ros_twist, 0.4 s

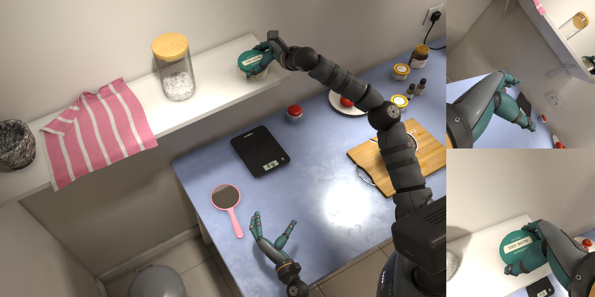R 577 -519 513, 72 7 -69, 11 -99 1, 92, tips 20 -5 124, 20 105 124, 3 99 125, -13 95 122, -28 95 107. L 425 -177 203, 3 -100 0, -100 -3 1, 96, tips 15 12 123, 21 -103 125, 4 -106 126, -13 -107 122, -28 -105 102. Camera 336 375 1351, 23 -54 -81, -95 -29 -7

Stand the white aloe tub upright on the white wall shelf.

right_twist: {linear: {x: -0.068, y: 0.003, z: 0.058}, angular: {x: 0.00, y: 0.00, z: 0.00}}
right_gripper: {position: 0.096}
right_thumb: {thumb_x: -0.011, thumb_y: -0.022, thumb_z: -0.005}
right_index: {index_x: 0.003, index_y: 0.004, index_z: -0.002}
right_middle: {middle_x: 0.000, middle_y: 0.016, middle_z: 0.000}
right_ring: {ring_x: 0.000, ring_y: 0.025, ring_z: 0.000}
right_little: {little_x: 0.000, little_y: 0.020, little_z: -0.010}
left_twist: {linear: {x: 0.000, y: 0.000, z: 0.000}, angular: {x: 0.00, y: 0.00, z: 0.00}}
left_gripper: {position: 0.096}
left_thumb: {thumb_x: 0.000, thumb_y: 0.000, thumb_z: 0.000}
left_index: {index_x: 0.000, index_y: 0.000, index_z: 0.000}
left_middle: {middle_x: 0.000, middle_y: 0.000, middle_z: 0.000}
left_ring: {ring_x: 0.000, ring_y: 0.000, ring_z: 0.000}
left_little: {little_x: 0.000, little_y: 0.000, little_z: 0.000}
